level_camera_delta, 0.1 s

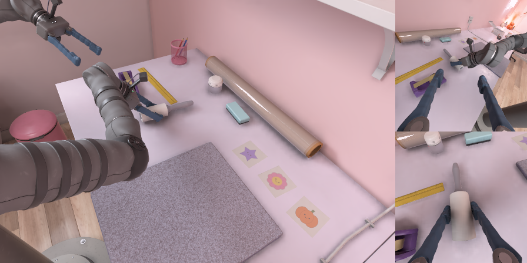R -132 625 680, 57 77 27, 42 0 -91, 49. L -364 441 763, 80 47 -37, -35 -13 -93, 92. Camera 652, 4 73 68, 100 -5 0

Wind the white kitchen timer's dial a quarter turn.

R504471511503500502484 L500500500
